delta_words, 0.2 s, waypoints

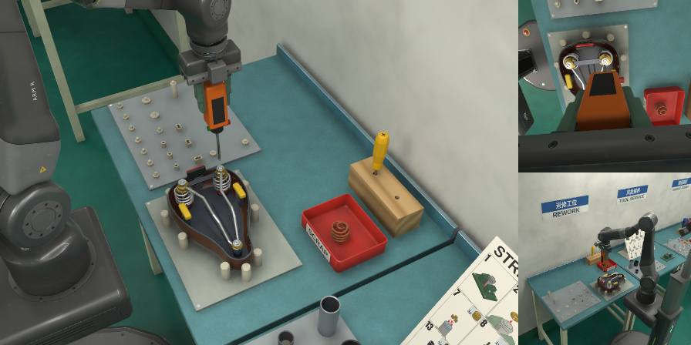R -102 701 886, 0 100 0, 90 0 44, 42. Base. Camera 1002, -1 72 70, 100 1 0

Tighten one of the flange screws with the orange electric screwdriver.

R right 1 down 20 away 1 close 10 B500500500
